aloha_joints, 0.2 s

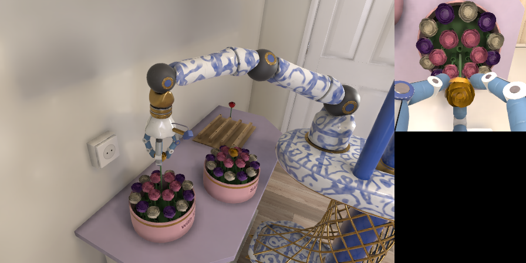R joints -33 63 47 42 -44 83 1, 490 477 264, 7 1 -100, 46 88 4, 30, tips 0 -23 146, 19 11 147, -21 12 146. Torso joints 583. Base. Camera 90 952 725, 43 -74 -52, -86 -51 3
[-0.584, 1.106, 0.828, 0.737, -0.776, 1.455, 0.023, 0.21, 0.000, -0.023, 0.146, 0.019, 0.011, 0.147, -0.021, 0.012, 0.146, 0.583, 0.000, 0.000, 0.000]

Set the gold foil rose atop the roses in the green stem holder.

[-0.570, 1.111, 0.821, 0.784, -0.777, 1.413, 0.039, 0.10, 0.000, -0.019, 0.145, 0.015, 0.009, 0.146, -0.017, 0.009, 0.144, 0.583, 0.000, 0.000, 0.000]
